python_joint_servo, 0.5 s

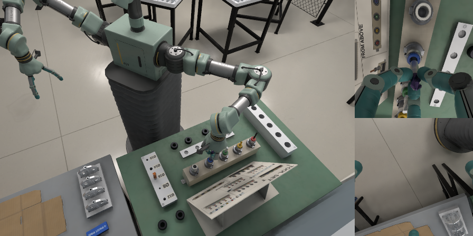R joints -25 134 20 118 -78 75 107, 397 -335 319, 0 0 -100, 0 100 0, 142, tips 0 -82 147, 71 41 147, -71 41 147. L joints 82 102 -85 118 -123 105 -101, 271 534 197, 0 0 -100, 10 -100 0, 10, tips 0 14 146, 9 -5 146, -12 -7 146. Torso joints 415. Base. Camera 724 598 1044, -52 -28 -80, -49 87 1
right.servo_j([-0.434, 2.342, 0.349, 2.054, -1.368, 1.305, 1.859])
right.gripper.move(0.142)
right.move_thumb(0.000, -0.082, 0.147)
right.move_index(0.071, 0.041, 0.147)
right.move_middle(-0.071, 0.041, 0.147)
left.servo_j([1.435, 1.786, -1.482, 2.065, -2.149, 1.831, -1.771])
left.gripper.move(0.010)
left.move_thumb(0.000, 0.014, 0.146)
left.move_index(0.009, -0.005, 0.146)
left.move_middle(-0.012, -0.007, 0.146)
torso.move(0.415)
base.move(0.000, 0.000, 0.000)

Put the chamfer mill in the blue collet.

left.servo_j([1.419, 1.777, -1.533, 2.057, -2.140, 1.749, -1.731])
left.gripper.move(0.000)
left.move_thumb(0.000, 0.010, 0.144)
left.move_index(0.003, -0.002, 0.143)
left.move_middle(-0.005, -0.003, 0.142)
